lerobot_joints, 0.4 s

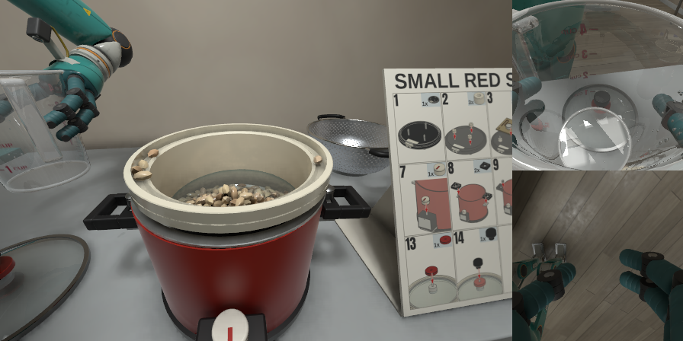R joints 100 89 -74 100 105 -98 120, 437 -380 311, -1 -5 -100, 7 -100 5, 40, tips 0 -29 146, 12 28 147, -12 28 146. L joints 65 109 -95 95 -40 109 115, 128 475 199, -70 -58 -42, -64 77 0, 102, tips 0 60 146, 12 -59 147, -12 -58 147. Torso joints 475. Base. Head 46 29. Camera 171 65 273, 61 63 -48, 72 -70 0
{"right_j1.pos": 99.9, "right_j2.pos": 89.2, "right_j3.pos": -74.0, "right_j4.pos": 99.9, "right_j5.pos": 105.4, "right_j6.pos": -98.4, "right_j7.pos": 119.8, "right_grip.pos": 32, "right_thumb_x.pos": 0.0, "right_thumb_y.pos": -29.0, "right_thumb_z.pos": 145.6, "right_index_x.pos": 11.5, "right_index_y.pos": 27.8, "right_index_z.pos": 146.7, "right_middle_x.pos": -11.5, "right_middle_y.pos": 28.2, "right_middle_z.pos": 146.4, "left_j1.pos": 65.0, "left_j2.pos": 109.4, "left_j3.pos": -95.4, "left_j4.pos": 94.7, "left_j5.pos": -39.6, "left_j6.pos": 108.8, "left_j7.pos": 115.3, "left_grip.pos": 81, "left_thumb_x.pos": 0.0, "left_thumb_y.pos": 60.5, "left_thumb_z.pos": 145.7, "left_index_x.pos": 11.5, "left_index_y.pos": -58.5, "left_index_z.pos": 146.6, "left_middle_x.pos": -11.5, "left_middle_y.pos": -58.0, "left_middle_z.pos": 146.5, "t1.pos": 474.5, "forward.pos": 0.0, "left.pos": 0.0, "turn_left.pos": 0.0, "pan.pos": 45.9, "tilt.pos": 28.9}

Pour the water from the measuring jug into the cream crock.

{"right_j1.pos": 99.9, "right_j2.pos": 89.2, "right_j3.pos": -74.0, "right_j4.pos": 99.9, "right_j5.pos": 105.4, "right_j6.pos": -98.4, "right_j7.pos": 119.8, "right_grip.pos": 32, "right_thumb_x.pos": 0.0, "right_thumb_y.pos": -28.8, "right_thumb_z.pos": 145.7, "right_index_x.pos": 11.5, "right_index_y.pos": 27.6, "right_index_z.pos": 146.9, "right_middle_x.pos": -11.5, "right_middle_y.pos": 27.9, "right_middle_z.pos": 146.7, "left_j1.pos": 63.7, "left_j2.pos": 98.6, "left_j3.pos": -93.7, "left_j4.pos": 88.3, "left_j5.pos": -63.8, "left_j6.pos": 113.3, "left_j7.pos": 97.0, "left_grip.pos": 69, "left_thumb_x.pos": 0.0, "left_thumb_y.pos": 26.8, "left_thumb_z.pos": 145.5, "left_index_x.pos": 11.5, "left_index_y.pos": -31.2, "left_index_z.pos": 146.7, "left_middle_x.pos": -11.5, "left_middle_y.pos": -28.9, "left_middle_z.pos": 145.9, "t1.pos": 474.6, "forward.pos": 0.2, "left.pos": -0.2, "turn_left.pos": 0.0, "pan.pos": 45.8, "tilt.pos": 28.9}
